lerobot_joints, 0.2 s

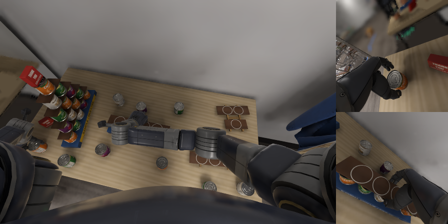R joints -33 35 -58 61 -8 -86 98, 380 153 107, 0 0 -100, 98 -22 0, 53, tips 15 13 125, 23 80 126, 6 80 125, -11 43 56, -22 42 51. L joints 85 64 -124 51 39 -50 109, 292 682 63, 0 0 -100, 20 -98 0, 69, tips 15 -5 124, 24 -88 125, 6 -89 125, -10 -40 66, -21 -39 59. Torso joints 691. Base. Head 0 63. Camera 96 3 812, 45 0 -89, 0 -100 0
{"right_j1.pos": -32.9, "right_j2.pos": 34.8, "right_j3.pos": -57.5, "right_j4.pos": 60.5, "right_j5.pos": -8.0, "right_j6.pos": -85.8, "right_j7.pos": 97.7, "right_grip.pos": 55, "right_thumb_x.pos": 15.1, "right_thumb_y.pos": 12.6, "right_thumb_z.pos": 124.5, "right_index_x.pos": 23.5, "right_index_y.pos": 80.3, "right_index_z.pos": 125.6, "right_middle_x.pos": 6.4, "right_middle_y.pos": 80.4, "right_middle_z.pos": 125.4, "right_ring_x.pos": -10.5, "right_ring_y.pos": 42.6, "right_ring_z.pos": 55.7, "right_little_x.pos": -22.0, "right_little_y.pos": 42.2, "right_little_z.pos": 51.1, "left_j1.pos": 85.4, "left_j2.pos": 64.2, "left_j3.pos": -123.7, "left_j4.pos": 50.9, "left_j5.pos": 38.7, "left_j6.pos": -49.8, "left_j7.pos": 109.0, "left_grip.pos": 71, "left_thumb_x.pos": 15.0, "left_thumb_y.pos": -4.8, "left_thumb_z.pos": 124.2, "left_index_x.pos": 24.0, "left_index_y.pos": -88.1, "left_index_z.pos": 125.3, "left_middle_x.pos": 6.4, "left_middle_y.pos": -88.7, "left_middle_z.pos": 125.5, "left_ring_x.pos": -9.9, "left_ring_y.pos": -40.1, "left_ring_z.pos": 65.9, "left_little_x.pos": -21.5, "left_little_y.pos": -38.6, "left_little_z.pos": 59.1, "t1.pos": 690.8, "forward.pos": 0.0, "left.pos": 0.0, "turn_left.pos": 0.0, "pan.pos": -0.1, "tilt.pos": 63.0}

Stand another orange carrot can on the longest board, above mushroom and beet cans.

{"right_j1.pos": -33.1, "right_j2.pos": 34.6, "right_j3.pos": -57.6, "right_j4.pos": 59.5, "right_j5.pos": -8.2, "right_j6.pos": -84.7, "right_j7.pos": 98.2, "right_grip.pos": 40, "right_thumb_x.pos": 16.2, "right_thumb_y.pos": 33.6, "right_thumb_z.pos": 121.5, "right_index_x.pos": 22.5, "right_index_y.pos": 69.3, "right_index_z.pos": 124.5, "right_middle_x.pos": 6.2, "right_middle_y.pos": 70.5, "right_middle_z.pos": 123.5, "right_ring_x.pos": -10.8, "right_ring_y.pos": 42.9, "right_ring_z.pos": 55.3, "right_little_x.pos": -21.6, "right_little_y.pos": 42.1, "right_little_z.pos": 51.1, "left_j1.pos": 84.4, "left_j2.pos": 62.5, "left_j3.pos": -123.7, "left_j4.pos": 48.1, "left_j5.pos": 38.1, "left_j6.pos": -48.3, "left_j7.pos": 109.2, "left_grip.pos": 72, "left_thumb_x.pos": 14.9, "left_thumb_y.pos": -5.0, "left_thumb_z.pos": 124.2, "left_index_x.pos": 24.0, "left_index_y.pos": -88.1, "left_index_z.pos": 125.3, "left_middle_x.pos": 6.5, "left_middle_y.pos": -88.7, "left_middle_z.pos": 125.4, "left_ring_x.pos": -9.9, "left_ring_y.pos": -40.0, "left_ring_z.pos": 65.9, "left_little_x.pos": -21.3, "left_little_y.pos": -38.6, "left_little_z.pos": 59.1, "t1.pos": 690.9, "forward.pos": 0.0, "left.pos": 0.0, "turn_left.pos": 0.0, "pan.pos": -0.1, "tilt.pos": 63.0}
